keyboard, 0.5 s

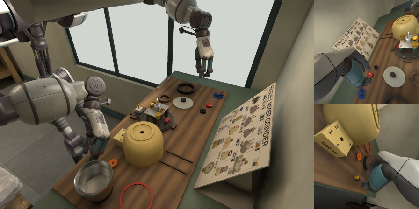R -270 560 411, -46 76 -45, 71 1 -71, 13, tips 21 35 154, 23 81 155, 9 54 93. L 220 433 813, 0 100 1, -27 -1 96, 27, tips 21 -34 153, 34 -81 155, 9 -82 154. Base. Camera 629, -1 62 78, 100 2 0

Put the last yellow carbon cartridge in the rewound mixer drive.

R> d1 f1 w1 k1 e3 j1 x1
